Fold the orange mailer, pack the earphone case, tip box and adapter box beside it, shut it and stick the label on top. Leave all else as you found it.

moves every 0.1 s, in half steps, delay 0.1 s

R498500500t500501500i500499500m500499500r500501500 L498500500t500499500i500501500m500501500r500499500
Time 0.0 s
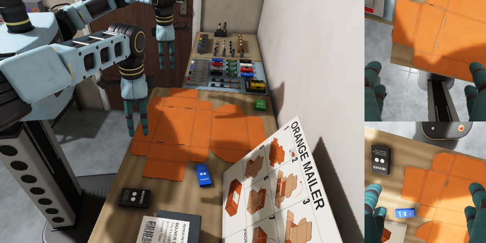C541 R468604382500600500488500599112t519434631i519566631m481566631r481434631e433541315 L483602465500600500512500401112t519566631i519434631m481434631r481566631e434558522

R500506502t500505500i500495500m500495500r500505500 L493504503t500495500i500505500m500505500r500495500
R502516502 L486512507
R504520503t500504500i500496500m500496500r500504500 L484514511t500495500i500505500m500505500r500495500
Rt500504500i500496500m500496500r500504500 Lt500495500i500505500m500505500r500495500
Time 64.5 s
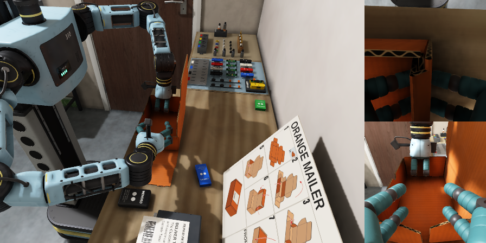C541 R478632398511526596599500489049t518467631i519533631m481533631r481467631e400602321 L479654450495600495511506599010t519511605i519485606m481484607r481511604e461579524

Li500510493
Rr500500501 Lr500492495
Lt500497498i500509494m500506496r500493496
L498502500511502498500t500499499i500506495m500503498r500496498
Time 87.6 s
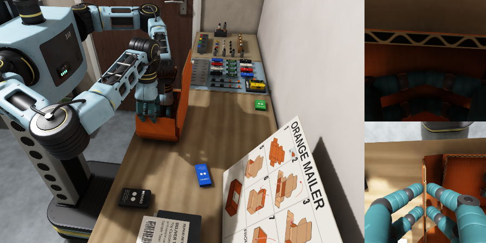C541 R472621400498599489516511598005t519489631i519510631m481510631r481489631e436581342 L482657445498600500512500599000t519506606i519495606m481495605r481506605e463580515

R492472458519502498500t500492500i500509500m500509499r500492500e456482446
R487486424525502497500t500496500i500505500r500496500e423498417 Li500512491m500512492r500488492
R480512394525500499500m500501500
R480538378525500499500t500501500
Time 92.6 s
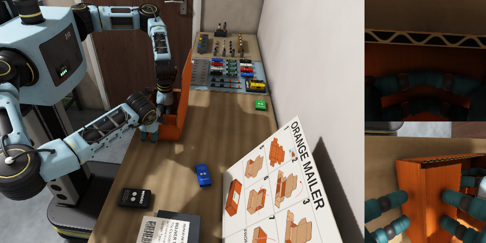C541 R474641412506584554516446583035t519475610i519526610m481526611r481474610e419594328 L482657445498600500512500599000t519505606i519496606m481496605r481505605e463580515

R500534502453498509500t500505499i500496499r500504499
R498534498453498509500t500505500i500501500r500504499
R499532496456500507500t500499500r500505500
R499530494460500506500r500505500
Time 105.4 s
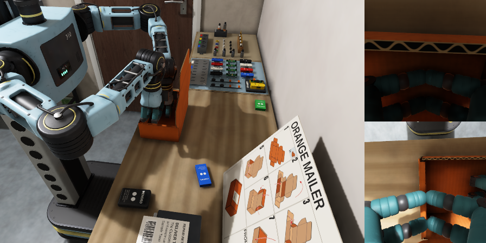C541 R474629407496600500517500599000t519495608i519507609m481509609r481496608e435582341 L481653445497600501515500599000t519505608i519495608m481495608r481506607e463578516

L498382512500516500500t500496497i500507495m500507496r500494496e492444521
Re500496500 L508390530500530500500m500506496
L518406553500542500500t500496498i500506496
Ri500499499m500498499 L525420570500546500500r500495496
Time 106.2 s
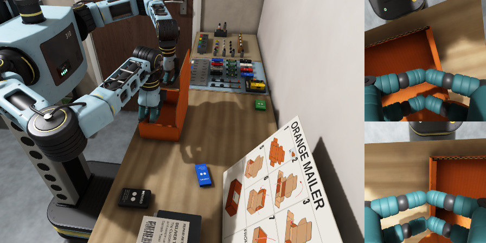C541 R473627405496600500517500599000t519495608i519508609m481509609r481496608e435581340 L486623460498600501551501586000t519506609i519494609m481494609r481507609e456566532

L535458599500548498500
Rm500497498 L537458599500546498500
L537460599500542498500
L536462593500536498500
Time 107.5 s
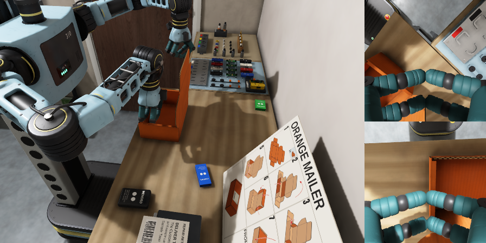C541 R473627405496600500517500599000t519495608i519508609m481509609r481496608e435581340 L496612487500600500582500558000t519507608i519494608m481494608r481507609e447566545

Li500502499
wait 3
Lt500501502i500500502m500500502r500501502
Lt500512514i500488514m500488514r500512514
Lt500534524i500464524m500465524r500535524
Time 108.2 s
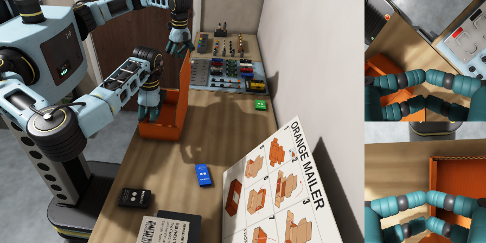C541 R473627405496600500517500599000t519495608i519508609m481509609r481496608e435581340 L496612487500600500582500558000t519508610i519493610m481493610r481508610e447566545

Lt500550519i500447520m500448520r500552520
Lt500544509i500452510m500452510r500548510
Lt500526500
Lt500511499i500485498m500484498r500515498
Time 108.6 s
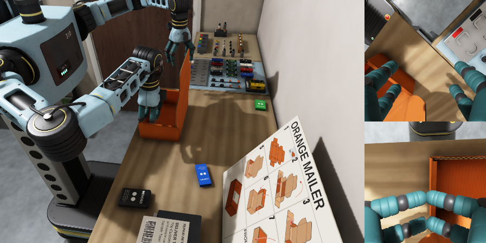C541 R473627405496600500517500599000t519495608i519508609m481509609r481496608e435581340 L496612487500600500582500558099t518559633i519443633m481444633r481557633e447566545

Lt500505498
Lt500503499m500497499r500502499
Rt500498503i500501502m500500502r500499503
Rt500486515i500512514m500512514r500487515
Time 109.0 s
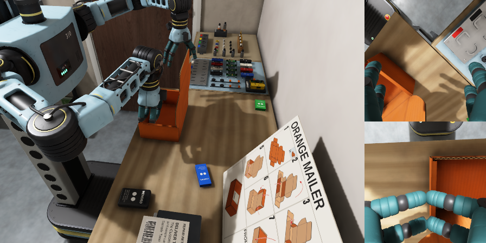C541 R473627405496600500517500599000t519494609i519508609m481509609r481495609e435581340 L496612487500600500582500558112t518566631i519434631m481434631r481566631e447566545

Rt500464524i500535523m500534523r500464524
Rt500449520i500551520m500550520r500447520
Rt500455508i500547510m500546510r500451510
hold
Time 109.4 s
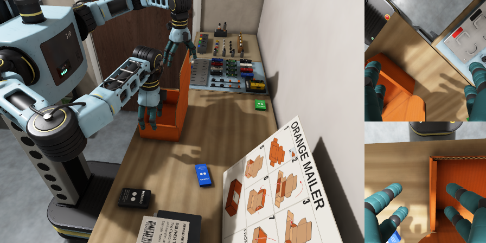C541 R473627405496600500517500599090t518445634i519552633m481552634r481450634e435581340 L496612487500600500582500558112t518566631i519433631m481434631r481566631e447566545

Rt500488497i500515497m500515497r500484497
Ri500506498m500506498r500493498
Rt500498499r500497499
R496494481t500512500i500489500m500489500r500511500 Lt500488500i500512500m500512500r500488500
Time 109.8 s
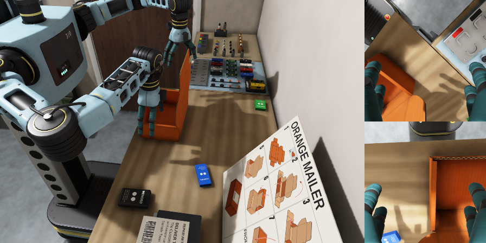C541 R473627405496600500517500599112t518434631i519566631m481566631r481434631e435581340 L496612487500600500582500558112t518566631i519433631m481434631r481566631e447566545

R490486447500498498500i500488500
R483486411t500512500i500488500m500489500r500511500 Lt500489499i500510499m500511499r500489499
R480494384500498498500t500511499i500489499m500490499r500509499 L496498499t500490499i500509499m500510499r500490499
R476504373500496498500t500504500i500490500m500490500r500510500 Lt500488500i500510500m500511500r500489500
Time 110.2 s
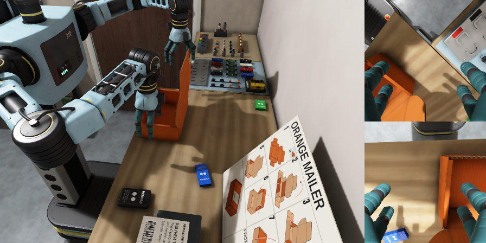C541 R471626393497600501516500599087t518449631i519552631m481553632r481447632e427581332 L496612487500600500582500558090t518552631i519446631m481447631r481552631e447566545

R477512369t500505500i500496500m500496500r500503500 Lt500487500i500511500m500512500r500488500
R477516371498496500500t500503500i500496500m500496500r500504500 L498498500t500494500i500511500m500512500r500489500
R479520371498496500500i500497500r500502500 Lt500495500i500509500m500505500r500495500
R479524371t500506500i500491500m500492500r500508500 Lt500497500i500504500m500505500r500496500
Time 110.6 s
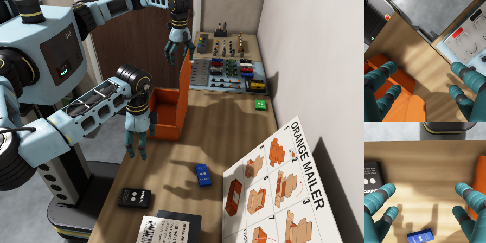C541 R468628372498600501513499599076t518454631i519546631m481547631r481453632e412581321 L496612487500600500582500558066t518541631i519458631m481460631r481541631e447566545

R479530371498496498500t500502500i500498500m500499500r500501500 Lt500499500i500500499m500501500r500499500
R480540378t500499500i500501500r500500499 Lt500496500i500505500m500507500r500493500
R481556390t500498500m500502500 Lt500499500i500502500m500501500r500498500
R484554417498498498500 Lt500496500i500505500m500505500r500495500
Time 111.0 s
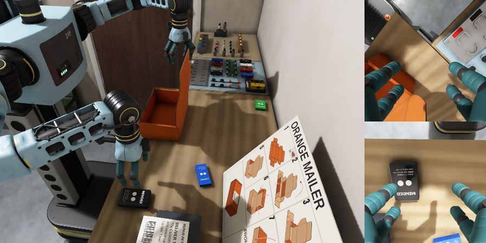C541 R465634351499600501512499599072t518455631i519544631m481545631r481455631e397581316 L496612487500600500582500558059t518537631i519462631m481463631r481537631e447566545

R489538451 Lt500501500i500500499m500499500r500501500
Lt500501500i500499500
R496504497498500500500 Li500499500m500498500r500502500
hold
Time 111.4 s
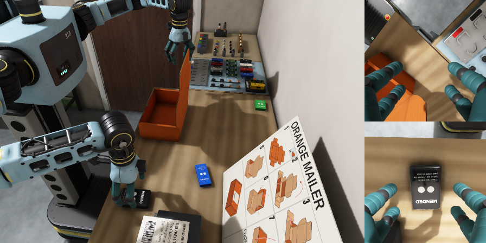C541 R464639345500600501511499599073t518455631i519545631m481545631r481455631e393581315 L496612487500600500582500558060t518538631i519462631m481463631r481537631e447566545

hold
hold
hold
R500498502
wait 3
R500532502
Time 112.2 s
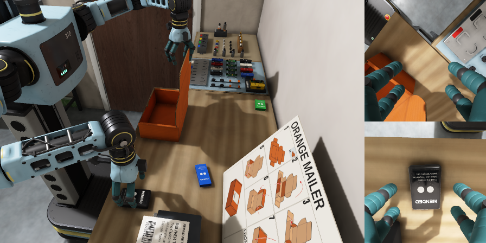C541 R464639345500600500511500599073t518455631i519545631m481545631r481455631e394581315 L496612487500600500582500558060t518538631i519462631m481463631r481537631e447566545

R501564504500502500500t500506500i500494500m500495500r500507501
R499572504t500512500i500488500m500489500r500513501
R500554502t500512500m500489500
R498526502t500505500i500490500m500489500r500510500
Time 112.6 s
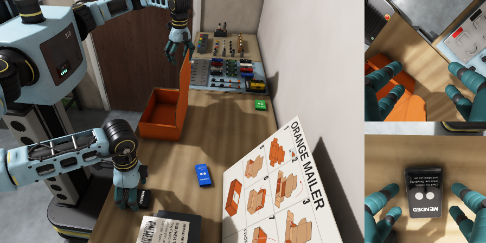C541 R464648346499600500512500599059t519463631i519538631m481539632r481462632e395584315 L496612487500600500582500558060t518538631i519462631m481463631r481537631e447566545

R498510502t500505500i500495500m500495500
Rt500503499m500497499r500503499
Rt500507499i500491498m500492498r500509498
Rt500511498i500485497m500485497r500515497
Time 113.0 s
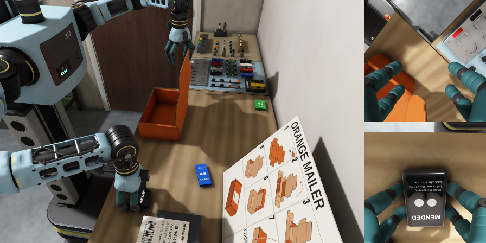C541 R464650346500600500512500599052t519466631i519534631m481535631r481467631e395584315 L496612487500600500582500558060t518538631i519462631m481463631r481537631e447566545

R498500502i500484497r500515497
R498492502
R499482504
R504454523e512486500
R509428547
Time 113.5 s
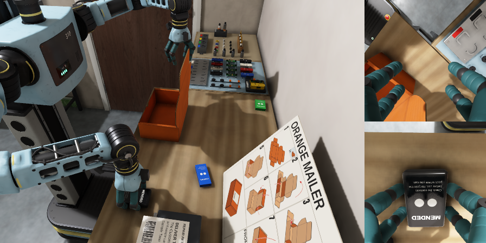C541 R465648347499600500512500599051t519467631i519534631m481534631r481467631e395583315 L496612487500600500582500558060t518538631i519462631m481463631r481537631e447567545

R515418576498502500500
R520426602
R525442619500502500500
R527454628500502500500
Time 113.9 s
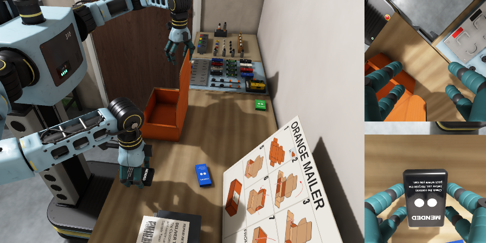C541 R468636361500600499513501599051t519467631i519534631m481534631r481467631e405582318 L496612487500600500582500558060t518538631i519462631m481463631r481537631e447567545

R529462630502502500500
R529468632502504500500e600498559
R529472632e600492569
R528474634 Le500494498
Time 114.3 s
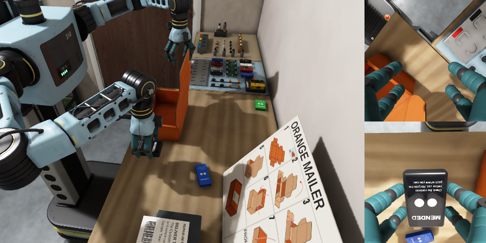C541 R473630383499600500515500599051t519467631i519534631m481534631r481467631e422582327 L496612487500600500582500558060t518538631i519462631m481463631r481537631e447567545

R528478634500502498500
R528480634
R528482634500502498500
R528488634
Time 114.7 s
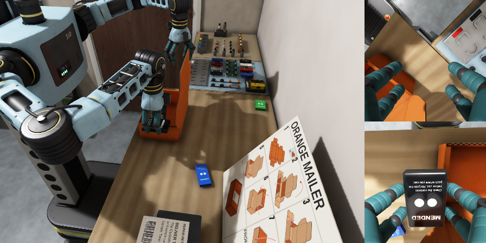C541 R478627405499600499516501599051t519467631i519534631m481534631r481467631e436581342 L496612487500600500582500558060t518538631i519462631m481463631r481537631e447566545

R527500628502502498500
R524512615
R517512577
R508508540
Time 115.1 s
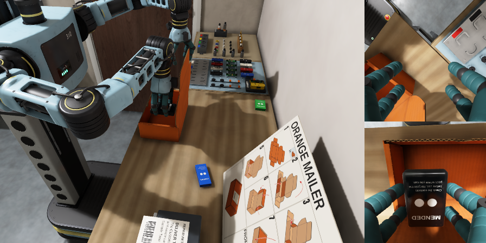C541 R482627425499600499517501599051t519467631i519534631m481534631r481467631e445581359 L496612488500600500582500558060t518538631i519462631m481463631r481537631e447566545

hold
hold
hold
hold
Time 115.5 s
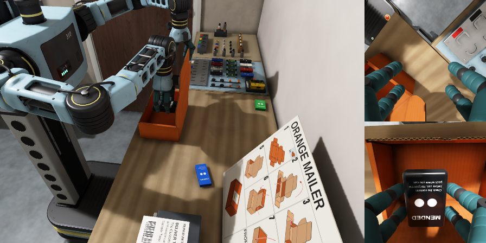C541 R483628426500600500517500599051t519467631i519534631m481534631r481467631e446581360 L496612487500600500582500558060t518538631i519462631m481463631r481537631e447566545

hold
hold
R497500495
hold
R497500495
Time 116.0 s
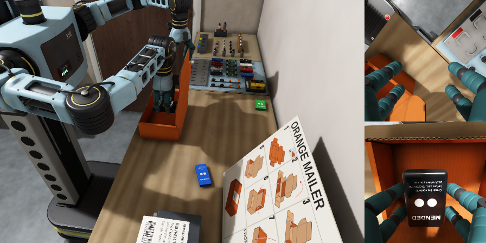C541 R483628426500600500517500599051t519467631i519534631m481534631r481467631e445581360 L496612488500600500582500558060t518538631i519462631m481463631r481537631e446566545

hold
hold
hold
R498534498
R498572498
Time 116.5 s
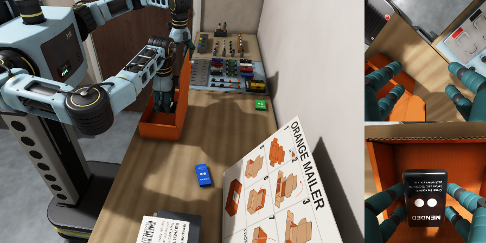C541 R483629426500600500517500599051t519467631i519534631m481534631r481467631e445582360 L496612488500600500582500558060t518538631i519462631m481463631r481537631e446566545

R498602498e496540501
R498606498500500500500
R498584498
R496558499
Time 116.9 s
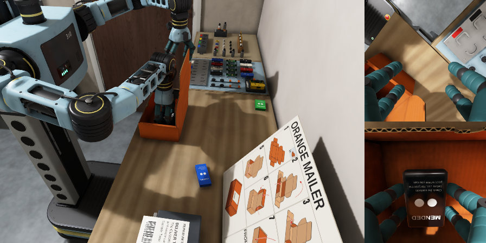C541 R483646426499600500517500599051t519467631i519534631m481534631r481467631e445588360 L496612488500600500582500558060t518538631i519462631m481463631r481537631e446566545

R496530499
R496514499t500508499i500488498m500489498r500511498
Rt500503500i500496500m500496500r500504500
R498502498t500499500i500501500m500501500r500499500
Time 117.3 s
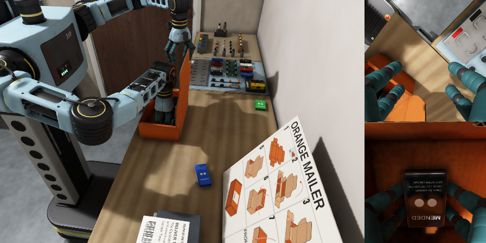C541 R483650426500600500517500599052t519466631i519535631m481535631r481467631e444590360 L496612488500600500582500558060t518538631i519462631m481463631r481537631e446566545

Rt500497500i500503500m500503500r500497500
Rt500495500i500505500m500505500r500495500
Rt500494500i500505500m500506500r500493500
Rt500496500m500503500r500495500
Ri500502500
